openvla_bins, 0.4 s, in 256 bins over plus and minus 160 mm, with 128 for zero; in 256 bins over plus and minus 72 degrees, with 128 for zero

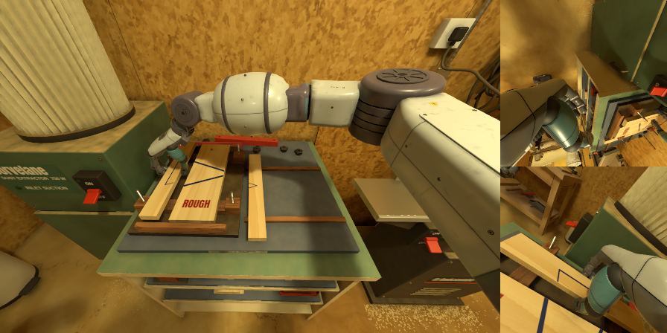R -271 16 594, 1 73 69, -100 -1 3, 44, tips 21 26 153, 29 90 154, 6 90 154. L -474 242 255, 86 -33 39, 0 -76 -65, 45, tips 21 -25 153, 30 -90 154, 6 -90 155. Base. Head 0 40. Camera 1261, 0 -77 -64

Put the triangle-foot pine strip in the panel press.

128 136 135 128 128 128 61 128 128 128 128 128 128 128 128 128 128 128 128 128 128 128 97 128 128 128 128 128 128 128 128 128 128 128 128 128 128
